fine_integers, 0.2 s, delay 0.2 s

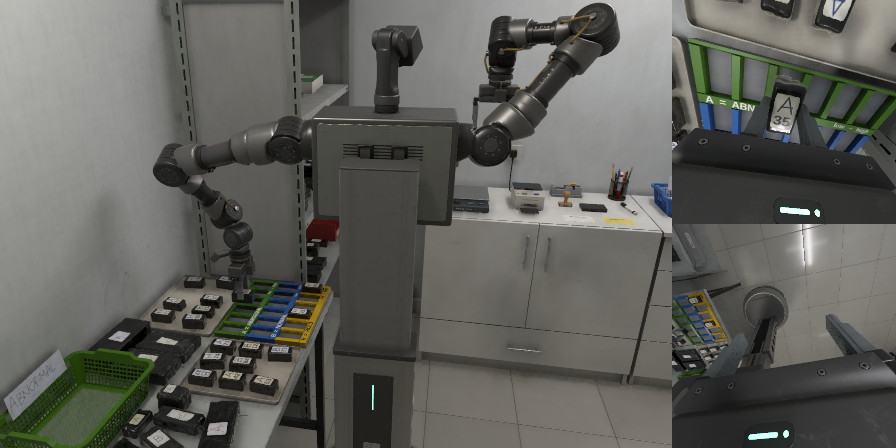R 339 -306 1389, 0 0 -100, 0 -100 0, 110. L 194 474 837, -1 -1 -100, 100 -3 -1, 37. Base. Camera -1336 -99 1729, 91 15 -37, 16 -99 -1
33919,-30629,138862,31416,-18,3,11000,19367,47398,83734,-22580,-21842,124,3732,0,0,0

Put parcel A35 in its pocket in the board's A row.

33892,-30659,138860,31418,-19,4,11000,19586,47558,83358,-22640,-21727,-13,3429,1,1,-3
